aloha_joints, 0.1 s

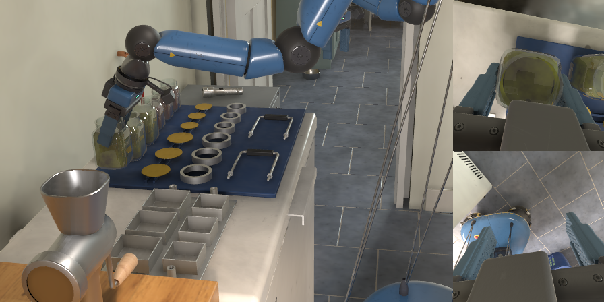R joints 18 15 88 0 -103 -18, 507 -352 85, 0 0 -100, 0 -100 0, 94. L joints 42 23 80 7 -79 -17, 533 581 124, 38 17 -91, 41 -91 0, 74. Torso joints 799. Base. Camera -558 1522 677, 58 -71 -40, -79 -62 -5
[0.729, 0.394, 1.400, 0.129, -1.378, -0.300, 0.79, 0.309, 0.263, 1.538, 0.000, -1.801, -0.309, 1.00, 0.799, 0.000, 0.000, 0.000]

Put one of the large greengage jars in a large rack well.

[0.832, 0.373, 1.442, 0.169, -1.409, -0.397, 0.68, 0.310, 0.263, 1.537, 0.000, -1.800, -0.310, 1.00, 0.799, 0.000, 0.000, 0.000]
